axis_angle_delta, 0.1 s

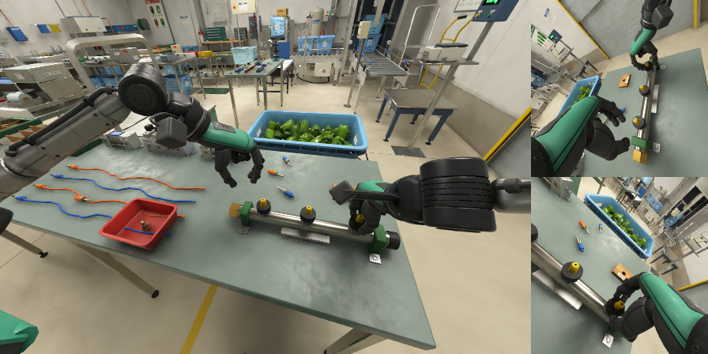R 454 -102 85, 0 -1 -100, 99 10 0, 29, tips 14 25 124, 24 69 125, 6 69 125, -10 42 56, -22 42 51. L 446 157 171, 0 0 -100, -63 77 0, 28, tips 15 -25 124, 24 -68 125, 6 -68 125, -10 -40 66, -21 -39 60. Base. Head 15 29. Camera 182 23 424, 72 23 -65, 25 -97 -6

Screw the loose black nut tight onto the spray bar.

right position: 0.1 0.2 0.1; rotation: 0.01 -0.03 -1.00 30.7; gripper: 1.4; thumb: 0.4 2.1 -0.6; index: -0.1 -1.1 -0.3; middle: 0.1 -0.8 -0.3; ring: 0.0 0.0 0.0; little: 0.1 0.0 0.0
left position: 0.0 0.0 0.0; rotation: -0.84 0.51 -0.15 0.1; thumb: 0.0 0.0 0.0; ring: 0.0 0.0 0.0; little: 0.0 0.0 0.0
base: 0.0 0.0 0.0
head: 0.0 -0.1
